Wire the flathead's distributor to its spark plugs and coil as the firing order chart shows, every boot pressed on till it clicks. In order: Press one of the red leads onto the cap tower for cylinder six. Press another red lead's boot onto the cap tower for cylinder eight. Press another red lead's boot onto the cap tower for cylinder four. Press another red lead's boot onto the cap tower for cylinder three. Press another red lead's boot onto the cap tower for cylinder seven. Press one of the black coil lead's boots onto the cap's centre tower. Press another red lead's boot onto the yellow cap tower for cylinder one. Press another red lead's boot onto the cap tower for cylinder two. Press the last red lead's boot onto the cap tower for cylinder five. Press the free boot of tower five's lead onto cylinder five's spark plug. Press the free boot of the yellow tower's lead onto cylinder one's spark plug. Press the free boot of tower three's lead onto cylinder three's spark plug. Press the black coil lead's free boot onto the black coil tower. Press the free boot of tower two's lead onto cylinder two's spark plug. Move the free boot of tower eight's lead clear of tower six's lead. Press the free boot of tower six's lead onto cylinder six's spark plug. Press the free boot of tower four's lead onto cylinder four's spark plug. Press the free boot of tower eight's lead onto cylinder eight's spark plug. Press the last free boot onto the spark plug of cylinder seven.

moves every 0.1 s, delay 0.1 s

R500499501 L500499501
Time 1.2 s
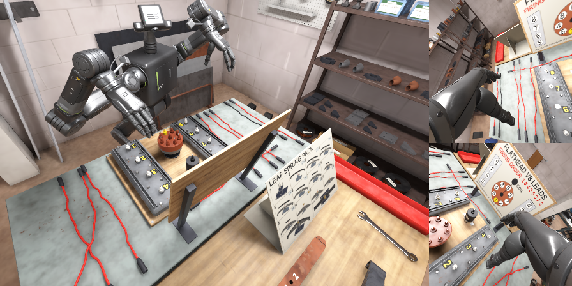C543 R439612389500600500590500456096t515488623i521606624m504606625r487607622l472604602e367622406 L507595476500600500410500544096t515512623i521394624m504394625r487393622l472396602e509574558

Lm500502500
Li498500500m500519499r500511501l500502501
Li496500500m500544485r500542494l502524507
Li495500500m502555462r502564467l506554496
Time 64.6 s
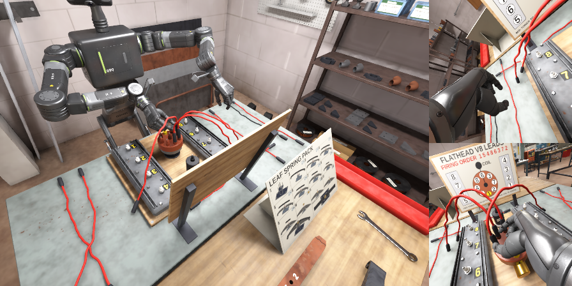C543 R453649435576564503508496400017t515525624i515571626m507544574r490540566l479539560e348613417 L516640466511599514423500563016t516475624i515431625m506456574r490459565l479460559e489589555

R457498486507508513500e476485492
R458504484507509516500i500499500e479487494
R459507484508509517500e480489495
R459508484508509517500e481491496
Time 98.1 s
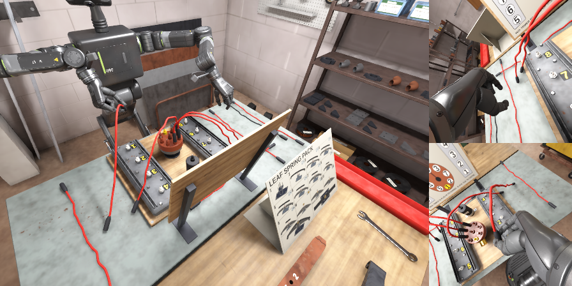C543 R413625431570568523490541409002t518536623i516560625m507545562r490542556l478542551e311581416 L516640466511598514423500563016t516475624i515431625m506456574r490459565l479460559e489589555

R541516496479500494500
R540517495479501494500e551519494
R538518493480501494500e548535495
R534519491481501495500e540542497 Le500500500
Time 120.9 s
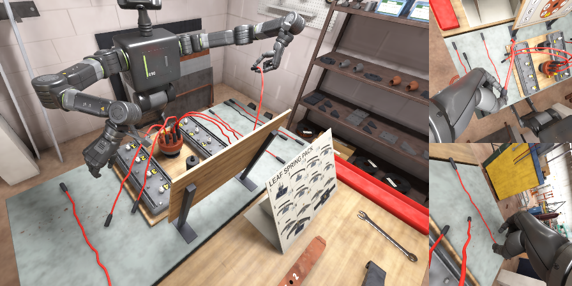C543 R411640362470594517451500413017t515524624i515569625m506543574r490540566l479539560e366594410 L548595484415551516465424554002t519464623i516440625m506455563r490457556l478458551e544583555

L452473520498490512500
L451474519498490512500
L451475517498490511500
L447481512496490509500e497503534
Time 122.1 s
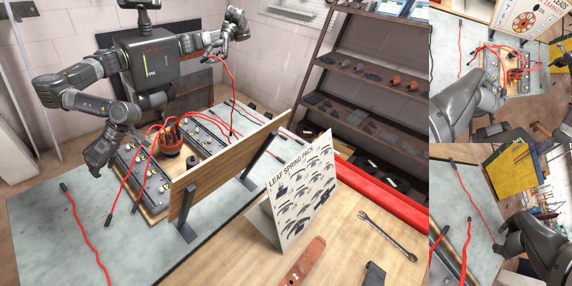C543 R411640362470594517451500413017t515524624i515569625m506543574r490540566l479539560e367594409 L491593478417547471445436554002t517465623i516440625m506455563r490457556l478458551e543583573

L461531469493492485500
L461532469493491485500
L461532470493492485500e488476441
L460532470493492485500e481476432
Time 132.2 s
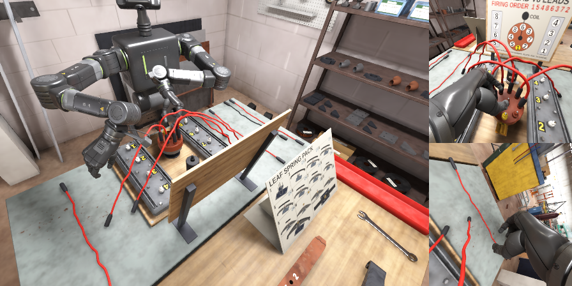C543 R411640362470594517451500413017t515524624i515569625m506543574r490540566l479539560e367594409 L459643439483579442404500529013t515475624i516437625m507457573r490459565l478460559e518617502

L554487537512492500500i498489501e539454532
L553488537511493501500e536450538
L549489535511493500500i499498500e531449541
Re499500499 L547488533511493500500i500501500e525450545
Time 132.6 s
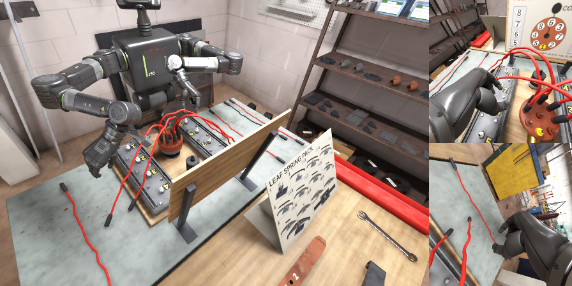C543 R412640362470594517451500413017t515524624i515569625m506543574r490540566l479539560e367594409 L481639454487587453402496519017t515475624i515429625m507456574r490459566l479460559e533598518

L546489533512493500500e521462547
L546491533512494500500e519476549
L548493534511494501500e515481551
L549494534511494501500e513488551
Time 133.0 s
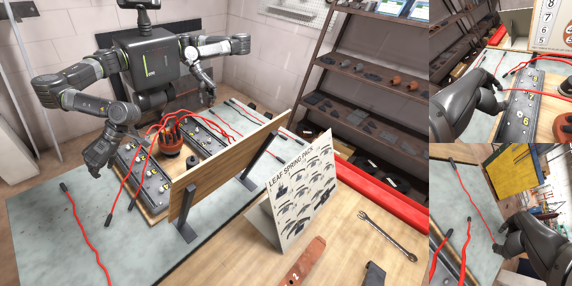C543 R411640362470594517451500413017t515524624i515569625m506543574r490540566l479539560e366595409 L500635468491594466401494510017t515475624i515430625m507456574r490459566l479460559e541585538

L549495535511494500500e510495548
L547499534511494500500e508503544
L548501533510493500500e505504542
L549503534511493500500
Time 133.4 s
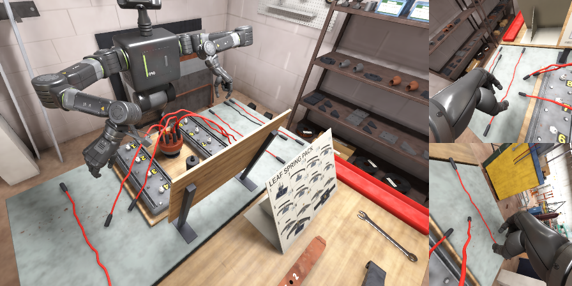C543 R411640362470594517451500413017t515524624i515569625m506543574r490540566l479539560e366594409 L520634482492598480400492500017t515475624i515430625m507456574r490459566l479460559e544585558

L548503533511494500500
L548503534511494500500
L548503534510494500500
L547503534510494499500e497504527
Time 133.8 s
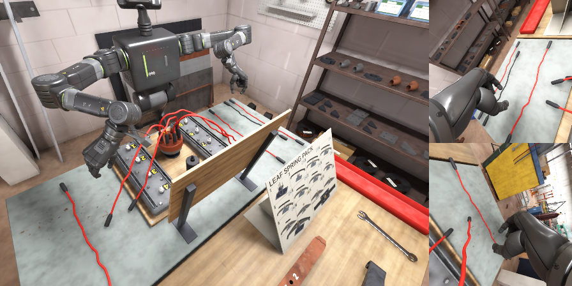C543 R411640362470594517451500413017t515524624i515569625m506543574r490540566l479539560e367594409 L540636497492600495401492490017t515475624i515430625m507456574r490459566l479460559e544589573

L548503534511494499500
L547502533511494499500
L547503533511494500500
L547503533510494500500
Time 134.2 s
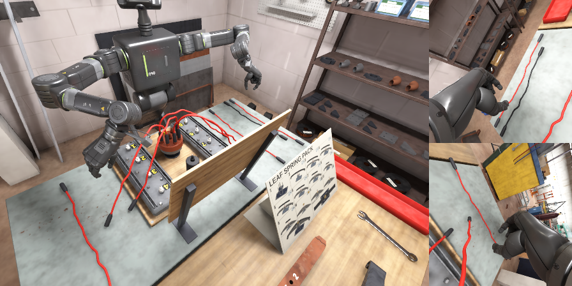C543 R411640362470594517451500413017t515524624i515569625m506543574r490540566l479539560e367594409 L561638511492599509402494480017t515475624i515430625m507456574r490459566l479460559e543591581

L548503533510493500500
L547503533510494499500e499501504
L546503533510494499500e499499503
L542502529509495499500e500498499
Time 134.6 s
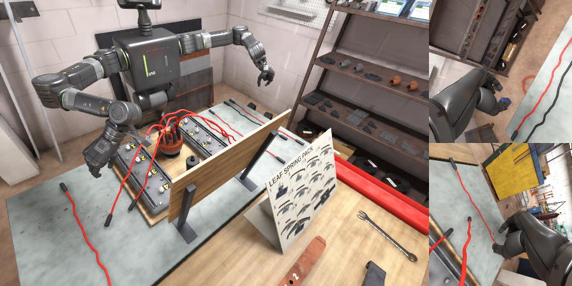C543 R412640362470594517451500413017t515524624i515569625m506543574r490540566l479539560e367594409 L581639525489597523404496471017t515475624i515430625m507456574r490459566l479460559e543592584

L535501524508496499500
L522500515505497499500
L511500508503498499500
L503499503
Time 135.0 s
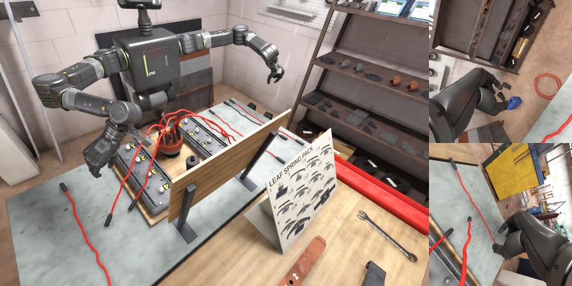C543 R412640362470594517451500413017t515524624i515569625m506543574r490540566l479539560e366594409 L593640535487594532406499465017t515475624i515430625m507456574r490459566l479460559e543592583

hold
hold
hold
hold
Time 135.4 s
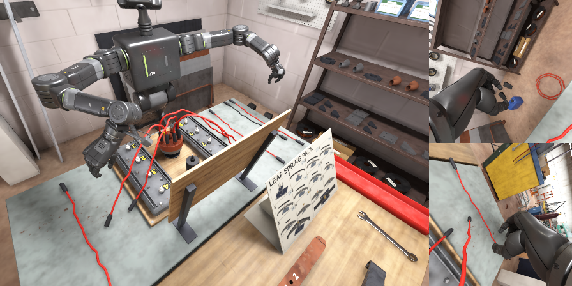C543 R412640362470594517451500413017t515524624i515569625m506543574r490540566l479539560e366594409 L594640535488594532406500465017t515475624i515430625m507456574r490459566l479460559e543592583

hold
L499499499
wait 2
L498498500
hold
B499499500
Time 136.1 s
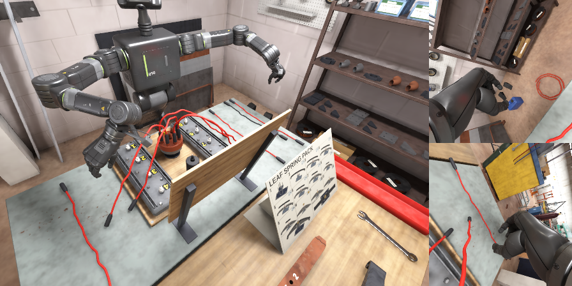C543 R412640362470594517451500413017t515524624i515569625m506543574r490540566l479539560e366594409 L594640535488594532406500465017t515475624i515430625m507456574r490459566l479460559e543592583

B493493500
B484484500
L496497501 B474474501
B465466501
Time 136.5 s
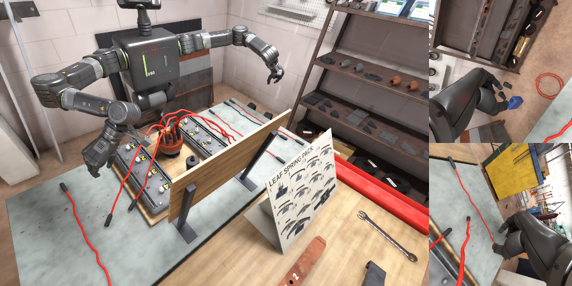C543 R407640362469594517451500413017t515524624i515569625m506543574r490540566l479539560e358594410 L589641535487594532407500464017t515475624i515430625m507456574r490459566l479460559e535592584

B458459501
B455456501
B455455501
B458458501
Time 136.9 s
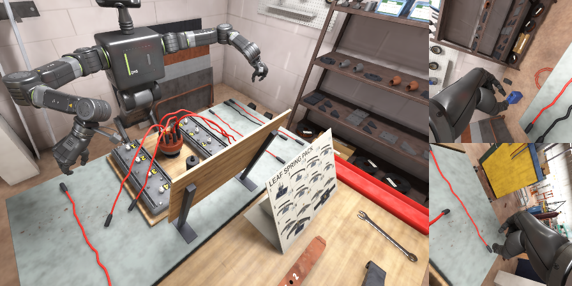C543 R381640365470594517451500413017t515524624i515569625m506543574r490540566l479539560e333594412 L563640538488594532407500464017t515475624i515430625m507456574r490459566l479460559e509592586

B462462501
B468468501
B477477500
B488488500
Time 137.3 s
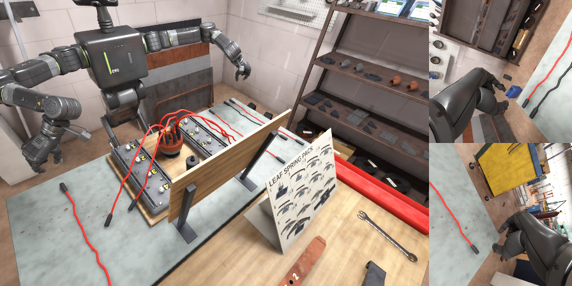C543 R360640366470594517451500413017t515524624i515569625m506543574r490540566l479539560e315594414 L542640540488594532407501464017t515476624i515430625m507456574r490459566l479460559e490592588

hold
hold
hold
hold
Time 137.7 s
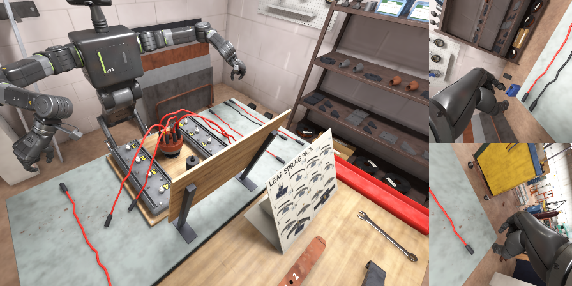C543 R359640367470594517451500413017t515524624i515569625m506543574r490540566l479539560e314594414 L540641540488594532407500464017t515475624i515430625m507456574r490459566l479460559e489592588

hold
hold
hold
hold
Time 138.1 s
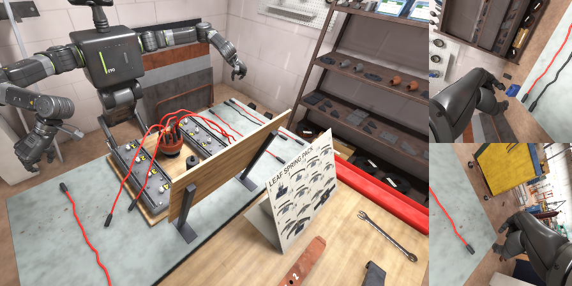C543 R358640366470594517451500413017t515524624i515569625m506543574r490540566l479539560e313594414 L540640540488594532407500464017t515475624i515430625m507456574r490459566l479460559e489592588

hold
hold
R496509504501502502500e501499499 L497507503502498501500
R492520508503504504500e503499499 L494516505505495503500
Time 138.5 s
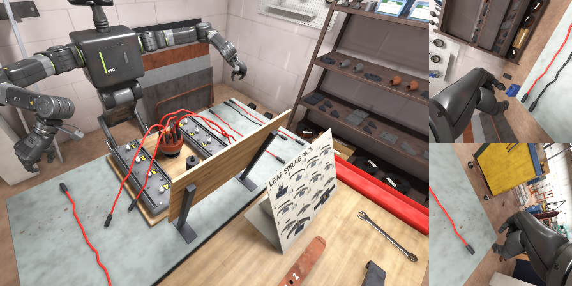C543 R359640366470594517451500413017t515524624i515569625m506543574r490540566l479539560e314594414 L540641540488594532407500464017t515475624i515430625m507456574r490459566l479460559e489592587

R488535511506507507500e508499498 L492528507509492505500
R486544513508509509500e513502498 L492534509511490507500
R484550515508510511500e517511497 L492538510512489507500
R485551515508510511500e519520497 L491538510511489507500
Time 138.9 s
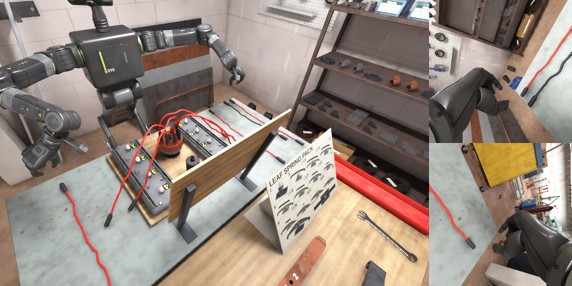C543 R354656372462588529442502418017t515524624i515569625m506543574r490540566l479539560e318596413 L537653544476587542412498453017t515475624i515430625m507456574r490459566l479460559e491596580

R488550511508510510500 L491539510512489507500
R492544506506509509500 L492539509512489507500
R496535503504506506500 L494540506511490507500
R499526501502503503500 L497538504510490507500
